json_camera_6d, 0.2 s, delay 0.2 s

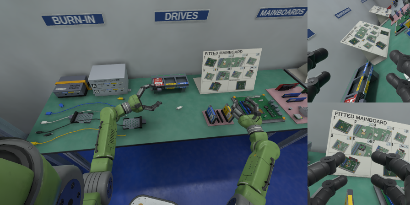R 467 3 721, 2 -77 64, 98 -11 -17, 34, tips 18 -25 146, 18 25 147, -18 25 147, -18 -25 147. L 8 -41 719, 87 -41 27, 36 91 22, 82, tips 18 49 146, 18 -49 147, -18 -49 147, -18 49 147. Base. Camera 1584, 0 -65 -76
{"right": {"position": [0.467, 0.003, 0.721], "rotation": [-0.204, -0.626, -0.753, 0.979, -0.115, -0.170], "gripper": 0.034, "thumb": [0.018, -0.025, 0.146], "index": [0.018, 0.025, 0.147], "middle": [-0.018, 0.025, 0.147], "ring": [-0.018, -0.025, 0.147]}, "left": {"position": [0.008, -0.041, 0.719], "rotation": [0.330, 0.094, -0.939, 0.362, 0.906, 0.218], "gripper": 0.082, "thumb": [0.018, 0.049, 0.146], "index": [0.018, -0.049, 0.147], "middle": [-0.018, -0.049, 0.147], "ring": [-0.018, 0.049, 0.147]}, "base": [0.000, 0.000, 0.000]}

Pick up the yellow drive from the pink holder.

{"right": {"position": [0.470, 0.050, 0.738], "rotation": [-0.139, -0.785, -0.604, 0.988, -0.155, -0.026], "gripper": 0.034, "thumb": [0.018, -0.025, 0.146], "index": [0.018, 0.025, 0.147], "middle": [-0.018, 0.025, 0.147], "ring": [-0.018, -0.025, 0.147]}, "left": {"position": [-0.002, -0.019, 0.715], "rotation": [0.292, 0.152, -0.944, 0.110, 0.975, 0.191], "gripper": 0.082, "thumb": [0.018, 0.049, 0.146], "index": [0.018, -0.049, 0.146], "middle": [-0.018, -0.049, 0.146], "ring": [-0.018, 0.049, 0.146]}, "base": [0.000, 0.000, 0.000]}
